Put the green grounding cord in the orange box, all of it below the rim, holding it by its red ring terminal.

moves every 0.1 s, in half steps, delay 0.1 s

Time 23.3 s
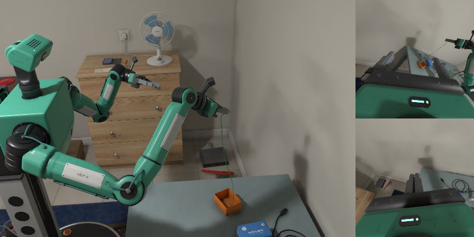C531 R536662518576553539546500411003e446694441 L465669612592522467479456412110e370733660

R466538405498500504500
R492538400
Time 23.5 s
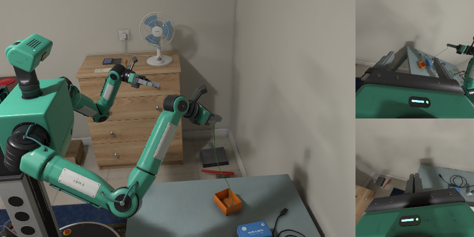C531 R530666510575553539546500411003e442698433 L465669612592522467479457412110e370733660

R520538404
R544536413
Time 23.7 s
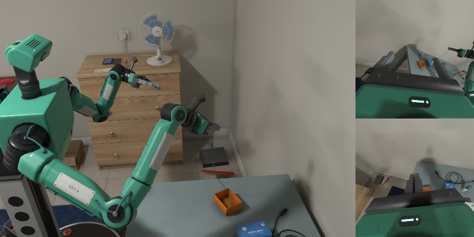C531 R531670499575554538546500411003e438700427 L465669612592522467479457412110e370733660

R569536432500500502500
R585536456
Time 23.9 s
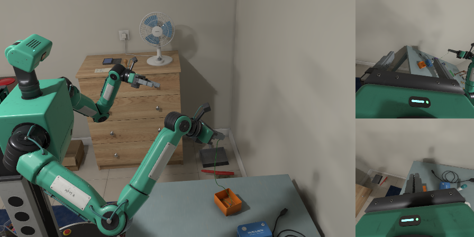C531 R537674490574555539546500411003e437699425 L465669612592522468479457412110e370733660

R592536488
R590534516
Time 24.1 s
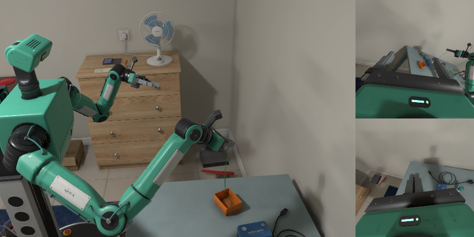C531 R544677487574555539546501411003e438699426 L465669612592522468480457412110e370733660

R579534544498500500500
R563534567
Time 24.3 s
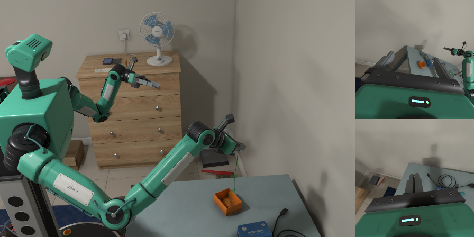C531 R554681488574555539546501411003e441697431 L465669612592522468480457412110e370733660

R538536585e528494577
R510538594500502500500e518508572
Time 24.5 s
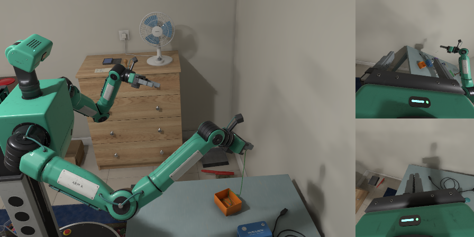C531 R561685495573556539547500412003e445695439 L465669612592522468480457412110e370733660

R480538592
R454538583498500500500
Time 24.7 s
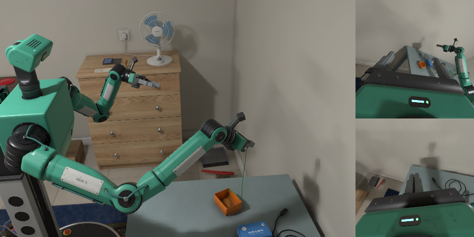C531 R563689505573556538546500411003e447696446 L465669612592522468480457412110e370733660

R429540562
R413540538500500502500
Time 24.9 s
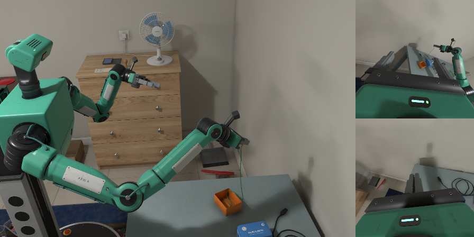C531 R557694516573557538546499411003e445702448 L465669612592522467480456412110e370733660

R404542508
R408542480
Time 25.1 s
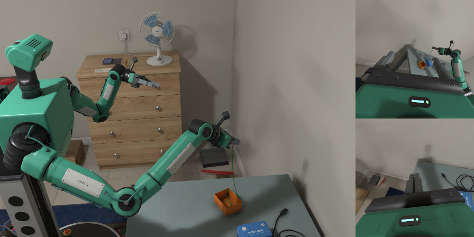C531 R547698519573557538546500411003e441708445 L465669612592522467479456412110e370733660

R419542450500498502500
R434542427e448538431
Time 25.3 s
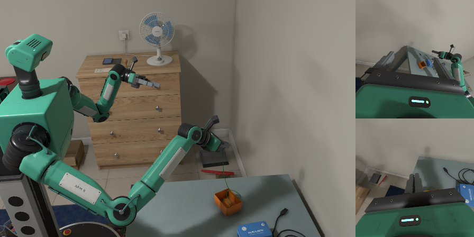C531 R538702516573557538546500411003e435714437 L465669612592522467479456412110e370733660

R462542411498500502500
R492542404
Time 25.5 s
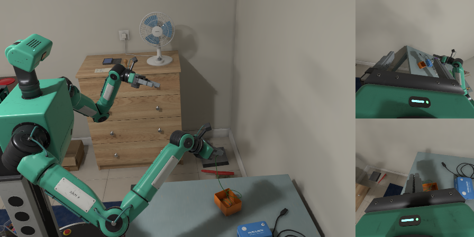C531 R531707508573557538546500411003e429717430 L464669612592522467479457412110e370733660

R524540407500500502500
R548538419500500502500
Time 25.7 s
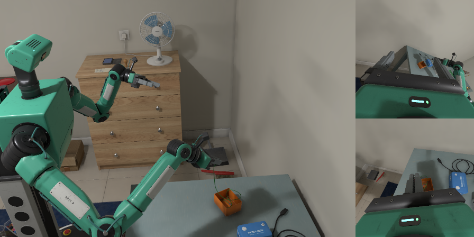C531 R532711498572558537546499411003e426717424 L464669612592522467479457412110e370733660

R573538440500500502500
R587538466
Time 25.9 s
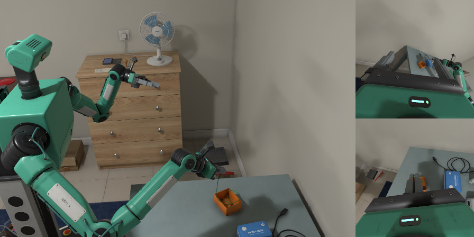C531 R538715490572559537546500411003e427716424 L465669612592522468480457412110e370733660

R590538502498500502500
R585536530
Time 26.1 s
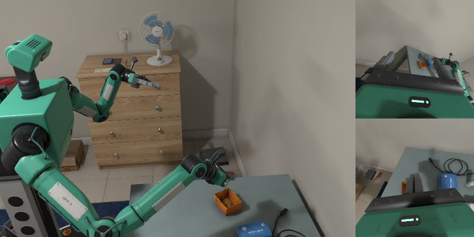C531 R548719488571559538547500411003e432713429 L465669612592522468480457412110e370733660

R569534559
R548536579
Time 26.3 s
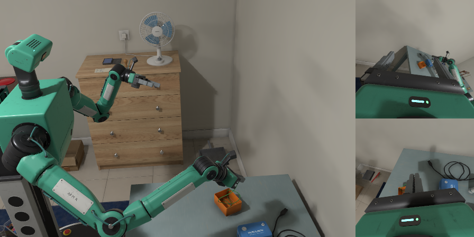C531 R555722490570560537547500412003e434712433 L465669612592522468480457412110e370733660

R514536592498502500500
R480536590
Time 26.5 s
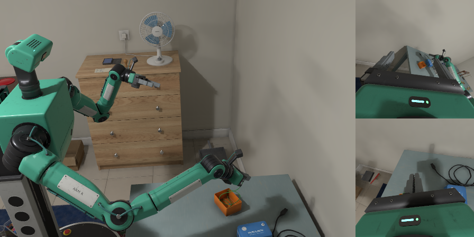C531 R562727501571560537546500411003e439711445 L465669612592522468480457412110e370733660

R448536577500500502500
R425540556500500502500e470550507
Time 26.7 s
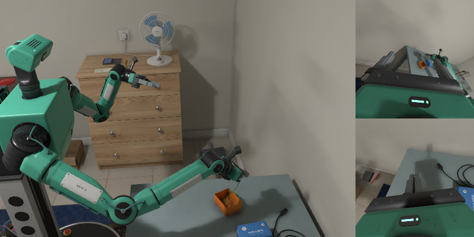C531 R558731510571561536546500411003e438715447 L465669612592522468480456412110e370733660

R410540522
R410538494500500502500
